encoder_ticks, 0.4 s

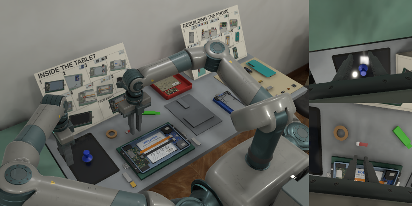R joints 105 7 -99 90 -74 83 -99, 570 70 48, -1 0 -100, 0 -100 0, 21. L joints 124 54 -123 103 -73 82 -48, 581 373 69, 0 1 -100, 100 0 0, 50. Torso joints 500. Camera -208 574 1022, 59 -46 -66, -59 -81 3
3245,2124,919,3073,1202,2991,921,21,3455,2662,645,3218,1222,2976,1502,50,500

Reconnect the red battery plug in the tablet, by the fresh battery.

3202,2086,901,2963,1170,2980,853,21,3456,2662,645,3219,1222,2976,1502,50,500
